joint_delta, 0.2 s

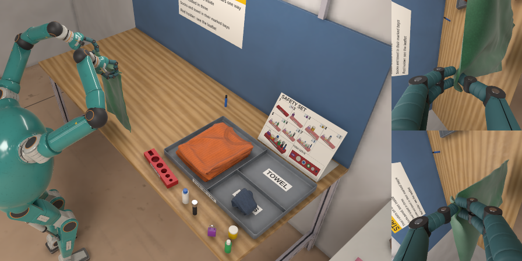R joints 134 64 -62 99 -93 91 69, 547 -103 465, 69 16 -71, -72 10 -68, 0, tips 0 -6 143, 12 5 144, -12 8 145. L joints 141 66 -69 96 -90 88 -111, 548 113 482, 69 -14 -71, -72 -13 -68, 0, tips 0 7 143, 12 -9 145, -12 -10 146. Torso joints 429. Base. Camera -97 -1568 1488, 45 58 -68, 78 -62 -1

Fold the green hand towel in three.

R497511505534505503523500t500515492i500489495m500486493 L498513505535504503522499t500485492i500513494m500514494 B500500500
